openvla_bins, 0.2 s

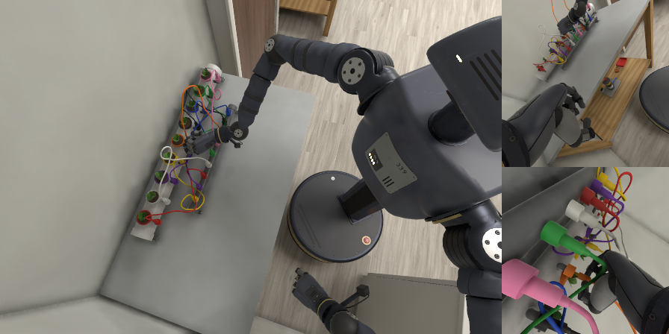R -257 -111 1087, -86 -36 36, -46 84 -27, 0, tips 18 36 105, 19 58 108, 6 45 62, -10 43 56, -22 42 51. L 180 374 886, 5 33 94, 67 69 -27, 11, tips 17 -28 107, 18 -65 108, 6 -43 74, -10 -40 66, -21 -39 60. Base. Camera 1106, -5 -33 -94

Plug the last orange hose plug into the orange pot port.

123 127 124 128 128 128 0 128 128 128 128 128 128 128 128 128 128 128 128 128 128 128 128 128 128 128 128 128 30 128 128 128 128 128 128 128 128 128 128 128 128 128 128 128 128 128 128
